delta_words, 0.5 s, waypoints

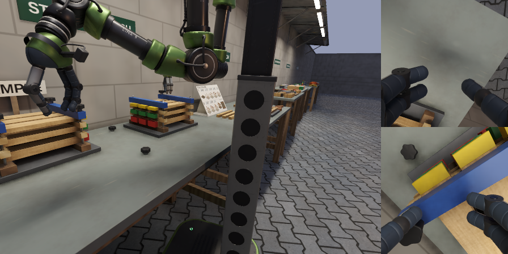R -151 143 1346, 0 100 1, 42 1 -91, 50, tips 0 -34 145, 12 33 147, -12 33 146. L -300 94 452, 0 100 0, -25 0 -97, 37, tips 0 28 145, 12 -26 146, -12 -27 147. Base. Camera 354, 1 28 96, 100 -4 0

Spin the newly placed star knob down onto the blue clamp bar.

R left 48 down 1 away 7 ccw 1 close 2t500501500i500500500m500500500 L left 3 down 2 near 2 tipaway 0 open 1t500500500i500501500m500500500 B500500501
